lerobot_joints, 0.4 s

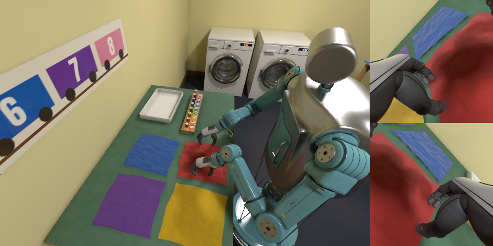R joints 32 21 -51 116 3 -91 54, 452 -88 34, 0 0 -100, 100 1 0, 50, tips 15 14 125, 21 79 126, 4 79 125. L joints 27 22 -45 119 2 -91 50, 450 113 35, 0 0 -100, -100 -1 0, 50, tips 15 -14 124, 21 -79 125, 4 -79 125. Torso joints 288. Base. Camera 435 641 818, 15 -74 -66, -98 -20 1
{"right_j1.pos": 31.9, "right_j2.pos": 21.2, "right_j3.pos": -51.2, "right_j4.pos": 116.0, "right_j5.pos": 2.6, "right_j6.pos": -91.4, "right_j7.pos": 53.8, "right_grip.pos": 52, "right_thumb_x.pos": 15.0, "right_thumb_y.pos": 14.4, "right_thumb_z.pos": 124.6, "right_index_x.pos": 20.7, "right_index_y.pos": 79.3, "right_index_z.pos": 125.9, "right_middle_x.pos": 4.1, "right_middle_y.pos": 79.2, "right_middle_z.pos": 125.1, "left_j1.pos": 27.3, "left_j2.pos": 22.5, "left_j3.pos": -45.2, "left_j4.pos": 118.6, "left_j5.pos": 2.1, "left_j6.pos": -90.6, "left_j7.pos": 49.8, "left_grip.pos": 52, "left_thumb_x.pos": 15.1, "left_thumb_y.pos": -14.5, "left_thumb_z.pos": 124.3, "left_index_x.pos": 21.0, "left_index_y.pos": -79.1, "left_index_z.pos": 125.4, "left_middle_x.pos": 4.3, "left_middle_y.pos": -79.3, "left_middle_z.pos": 125.2, "t1.pos": 287.6, "forward.pos": 0.0, "left.pos": 0.0, "turn_left.pos": 0.0}

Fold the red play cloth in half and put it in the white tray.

{"right_j1.pos": 30.8, "right_j2.pos": 21.1, "right_j3.pos": -51.7, "right_j4.pos": 114.4, "right_j5.pos": 1.5, "right_j6.pos": -88.8, "right_j7.pos": 54.3, "right_grip.pos": 52, "right_thumb_x.pos": 15.1, "right_thumb_y.pos": 14.1, "right_thumb_z.pos": 124.6, "right_index_x.pos": 20.6, "right_index_y.pos": 79.5, "right_index_z.pos": 125.9, "right_middle_x.pos": 4.1, "right_middle_y.pos": 79.3, "right_middle_z.pos": 125.0, "left_j1.pos": 26.1, "left_j2.pos": 23.0, "left_j3.pos": -45.5, "left_j4.pos": 117.2, "left_j5.pos": 1.3, "left_j6.pos": -88.1, "left_j7.pos": 50.1, "left_grip.pos": 52, "left_thumb_x.pos": 15.2, "left_thumb_y.pos": -14.2, "left_thumb_z.pos": 124.3, "left_index_x.pos": 21.0, "left_index_y.pos": -78.6, "left_index_z.pos": 125.5, "left_middle_x.pos": 4.2, "left_middle_y.pos": -79.4, "left_middle_z.pos": 125.2, "t1.pos": 287.6, "forward.pos": 0.0, "left.pos": -0.2, "turn_left.pos": 0.0}
